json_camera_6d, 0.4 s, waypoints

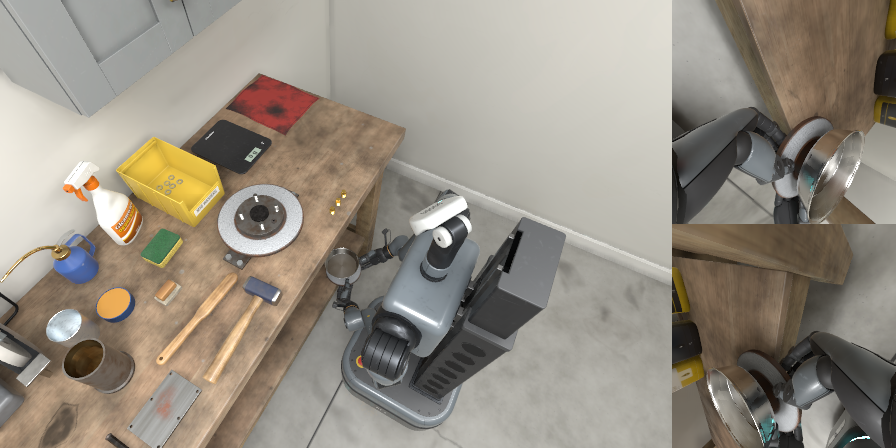R 94 178 1754, -87 40 -27, -20 21 96, 6, tips 17 36 123, 25 63 125, 6 55 124, -13 52 121. L 44 257 1701, 16 -84 53, 39 -44 -81, 7, tips 17 -37 123, 25 -65 125, 6 -56 125, -13 -53 121. Camera 1827, 0 -54 -84
{"right": {"position": [0.094, 0.178, 1.754], "rotation": [-0.442, -0.891, 0.107, -0.199, 0.213, 0.956], "gripper": 0.006, "thumb": [0.017, 0.036, 0.123], "index": [0.025, 0.063, 0.125], "middle": [0.006, 0.055, 0.124], "ring": [-0.013, 0.052, 0.121]}, "left": {"position": [0.044, 0.257, 1.701], "rotation": [-0.908, -0.331, -0.257, 0.389, -0.438, -0.811], "gripper": 0.007, "thumb": [0.017, -0.037, 0.123], "index": [0.025, -0.065, 0.125], "middle": [0.006, -0.056, 0.125], "ring": [-0.013, -0.053, 0.121]}}

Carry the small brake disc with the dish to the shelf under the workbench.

{"right": {"position": [0.095, 0.179, 1.755], "rotation": [-0.449, -0.886, 0.119, -0.182, 0.221, 0.958], "gripper": 0.000, "thumb": [0.015, 0.043, 0.121], "index": [0.024, 0.050, 0.121], "middle": [0.006, 0.052, 0.123], "ring": [-0.013, 0.052, 0.121]}, "left": {"position": [0.044, 0.257, 1.701], "rotation": [-0.915, -0.323, -0.241, 0.372, -0.446, -0.814], "gripper": 0.000, "thumb": [0.015, -0.043, 0.121], "index": [0.024, -0.054, 0.122], "middle": [0.006, -0.051, 0.122], "ring": [-0.013, -0.053, 0.121]}}
